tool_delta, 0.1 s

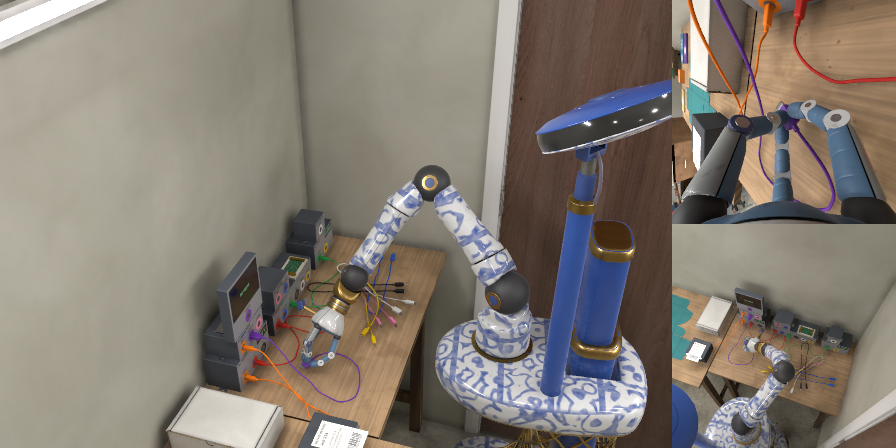R -131 1303 1373, -52 66 -53, 47 75 47, 7, tips 0 -2 143, 14 5 145, -16 6 145. Base. Camera 2189, -2 54 84, 100 4 0

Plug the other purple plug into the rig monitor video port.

R500497496500500500493t500506496i479493488m520493489 B500500500
